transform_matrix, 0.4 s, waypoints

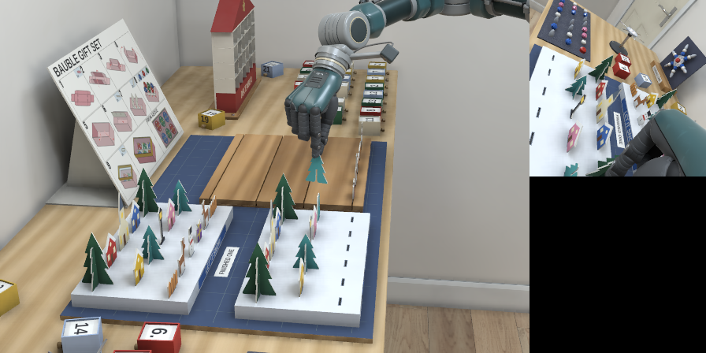R 559 -66 147, 5 10 -99, 46 88 11, 0, tips 15 38 124, 17 50 125, 7 45 63, -10 42 56, -22 42 51. Base. Camera 498 1237 654, 11 -91 -39, -99 -11 -2
matrix: -0.884 0.465 0.046 0.559 0.467 0.878 0.103 -0.066 0.007 0.113 -0.994 0.147; gripper: 0.000; thumb: 0.015 0.038 0.124; index: 0.017 0.050 0.125; middle: 0.007 0.045 0.063; ring: -0.010 0.042 0.056; little: -0.022 0.042 0.051
base: 0.000 0.000 0.000

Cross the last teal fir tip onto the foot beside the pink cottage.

matrix: -0.975 0.223 0.019 0.556 0.224 0.967 0.121 -0.035 0.009 0.122 -0.992 0.146; thumb: 0.016 0.049 0.120; index: 0.018 0.041 0.122; little: -0.021 0.041 0.052
